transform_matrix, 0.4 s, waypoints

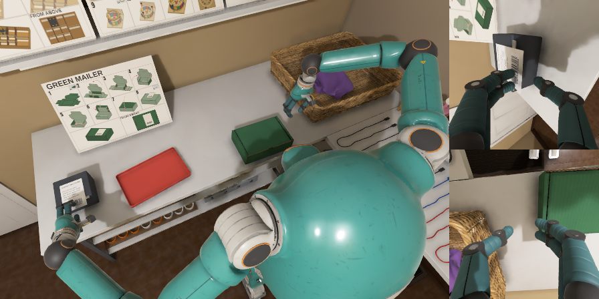R 457 -216 131, 0 0 -100, -2 100 0, 35, tips 0 -27 146, 12 26 147, -12 26 147. L 363 695 76, 80 8 -60, -60 -7 -80, 30, tips 0 24 145, 12 -23 147, -12 -23 146. Base. Camera -119 346 936, 52 -22 -83, -37 -93 2
right matrix: -1.000 -0.023 0.003 0.457 -0.023 1.000 0.004 -0.216 -0.003 0.004 -1.000 0.131; gripper: 0.035; thumb: 0.000 -0.027 0.146; index: 0.012 0.026 0.147; middle: -0.012 0.026 0.147
left matrix: 0.104 -0.596 0.796 0.363 -0.995 -0.066 0.081 0.695 0.005 -0.800 -0.600 0.076; gripper: 0.030; thumb: 0.000 0.024 0.145; index: 0.012 -0.023 0.147; middle: -0.012 -0.023 0.146
base: 0.000 0.000 0.000

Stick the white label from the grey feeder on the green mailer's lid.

right matrix: -1.000 -0.023 0.002 0.457 -0.023 1.000 0.004 -0.216 -0.002 0.004 -1.000 0.131; index: 0.012 0.025 0.147; middle: -0.012 0.025 0.147
left matrix: 0.088 -0.597 0.797 0.378 -0.996 -0.057 0.068 0.688 0.005 -0.800 -0.600 0.075; index: 0.012 -0.023 0.146
